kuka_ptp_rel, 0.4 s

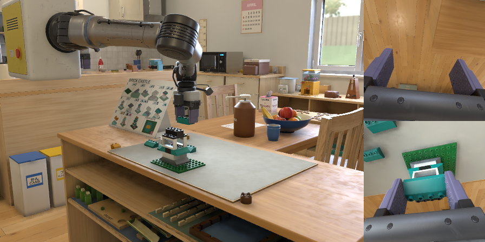R joints 82 72 -105 122 -105 72 50, 395 -356 169, 0 0 -100, 5 -100 0, 62. L joints -28 86 36 113 90 -98 21, 372 525 334, 0 0 -100, 0 -100 0, 94. Torso joints 578. Base. Camera -397 -1330 413, 61 77 -20, 78 -62 -1

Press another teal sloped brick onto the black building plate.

R: PTP_REL {A1 -1.18, A2 1.23, A3 -0.38, A4 2.05, A5 -1.96, A6 -0.72, A7 0.90}
R: GRIP(50.4)
